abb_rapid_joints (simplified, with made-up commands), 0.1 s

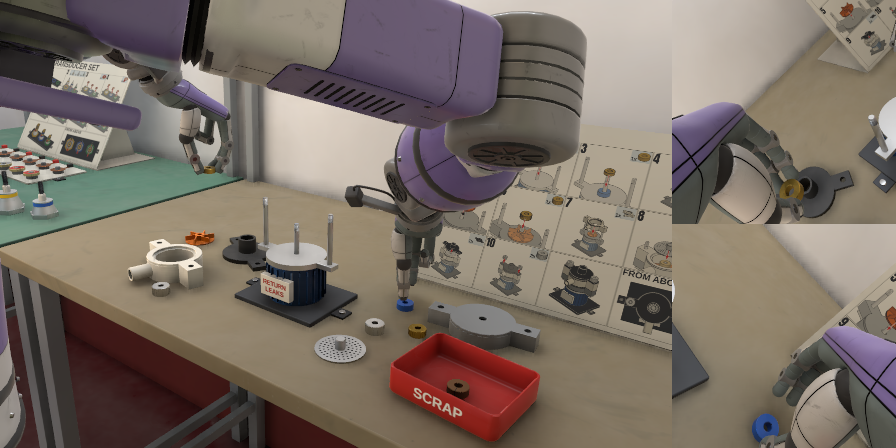R joints 85 41 -103 84 53 -33 41, 547 -146 42, 0 0 -100, 91 41 0, 37, tips 15 21 124, 24 73 126, 7 73 125, -10 40 66. L joints 104 60 -105 121 52 -55 59, 459 177 185, 0 1 -100, -97 26 0, 14, tips 16 -33 124, 24 -63 125, 6 -60 125, -10 -43 56. Torso joints 521. Base. Camera -167 -525 416, 77 55 -33, 59 -81 3
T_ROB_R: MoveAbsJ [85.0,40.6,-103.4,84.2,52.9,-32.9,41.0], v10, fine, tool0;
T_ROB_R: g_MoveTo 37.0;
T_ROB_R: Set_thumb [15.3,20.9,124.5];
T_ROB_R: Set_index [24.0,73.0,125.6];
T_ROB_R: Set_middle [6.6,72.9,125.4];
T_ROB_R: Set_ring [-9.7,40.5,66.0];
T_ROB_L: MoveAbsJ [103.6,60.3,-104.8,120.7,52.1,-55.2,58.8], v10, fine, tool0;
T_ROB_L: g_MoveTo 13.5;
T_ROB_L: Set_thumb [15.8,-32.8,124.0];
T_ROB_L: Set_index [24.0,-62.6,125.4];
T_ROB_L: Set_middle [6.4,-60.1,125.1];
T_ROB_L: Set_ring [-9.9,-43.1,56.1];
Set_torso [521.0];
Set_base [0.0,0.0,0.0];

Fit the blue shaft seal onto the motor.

T_ROB_R: MoveAbsJ [82.6,39.4,-103.1,81.5,51.4,-30.9,41.1], v150, fine, tool0;
T_ROB_R: g_MoveTo 38.8;
T_ROB_R: Set_thumb [15.4,19.8,124.5];
T_ROB_R: Set_index [24.0,73.9,125.6];
T_ROB_R: Set_middle [6.5,73.8,125.4];
T_ROB_R: Set_ring [-9.8,40.5,65.6];
T_ROB_L: MoveAbsJ [103.6,60.3,-104.8,120.8,52.1,-55.3,58.8], v10, fine, tool0;
T_ROB_L: g_MoveTo 0.0;
T_ROB_L: Set_thumb [17.9,-42.9,121.0];
T_ROB_L: Set_index [23.0,-54.6,122.5];
T_ROB_L: Set_middle [6.3,-57.7,124.3];
T_ROB_L: Set_ring [-9.9,-43.2,56.0];
